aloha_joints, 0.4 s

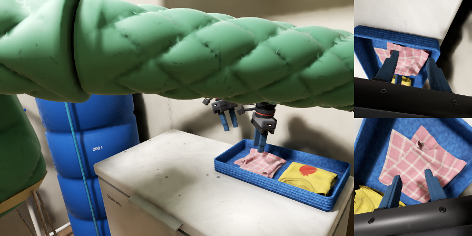R joints 77 43 -95 86 -91 74 -93, 846 -246 90, -9 12 -99, 71 71 2, 42. L joints 74 17 -86 71 -90 70 137, 895 -95 125, -6 -33 -94, 100 -9 -3, 50. Torso joints 834. Base. Camera 54 -635 504, 66 68 -31, 69 -72 -10
[1.287, 0.289, -1.498, 1.243, -1.575, 1.229, 2.389, 0.45, 1.345, 0.744, -1.660, 1.497, -1.580, 1.293, -1.616, 0.38, 0.834, 0.000, 0.000, 0.000]

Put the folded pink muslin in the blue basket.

[1.275, 0.371, -1.471, 1.326, -1.549, 1.219, 2.332, 0.51, 1.359, 0.742, -1.693, 1.584, -1.671, 1.294, -1.725, 0.42, 0.834, 0.000, 0.000, 0.000]
